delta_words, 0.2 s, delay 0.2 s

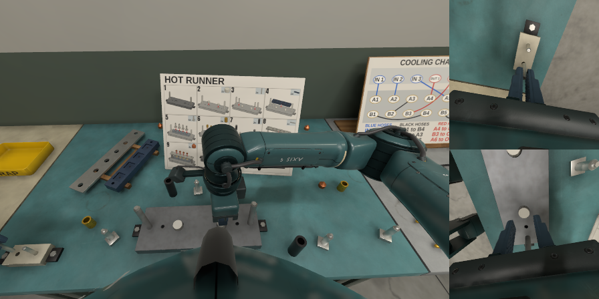R -7 417 205, -2 100 -1, -13 1 99, 33. L -474 412 135, 0 100 1, 4 1 -100, 7. Base. Camera 504, 0 71 70, 100 0 0

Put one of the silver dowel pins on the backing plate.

R right 53 up 66 near 9 tipnear 1 ccw 17 tipleft 3 L right 74 up 53 away 15 tipaway 0 close 7 B500500500
